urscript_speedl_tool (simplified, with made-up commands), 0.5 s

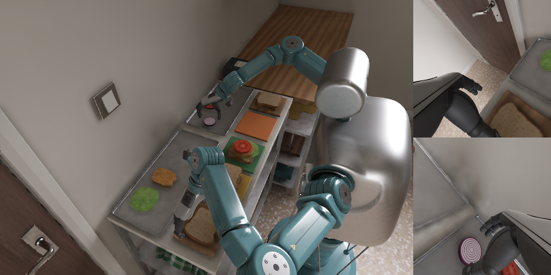R -19 819 945, 0 100 0, -96 0 27, 75, tips 15 2 124, 22 92 126, 4 92 126. L -72 726 388, 12 98 16, 62 -20 76, 96, tips 15 12 123, 21 -105 124, 4 -106 125. Base. Camera 864, -3 71 70, 100 4 0

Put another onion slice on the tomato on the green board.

right: speedl(in_tool([-0.001, 0.000, 0.049, 0.00, 0.00, 0.00]), a=5)
right: rq_move(93)
right: set_thumb([0.000, 0.004, 0.000])
right: set_index([0.000, -0.003, 0.000])
right: set_middle([0.000, -0.005, 0.000])
left: speedl(in_tool([0.000, 0.000, 0.000, 0.00, 0.00, 0.00]), a=5)
left: rq_move(0)
left: set_thumb([0.000, 0.000, 0.000])
left: set_index([0.000, 0.000, 0.000])
left: set_middle([0.000, 0.000, 0.000])
set_base([0.000, 0.000, 0.000])
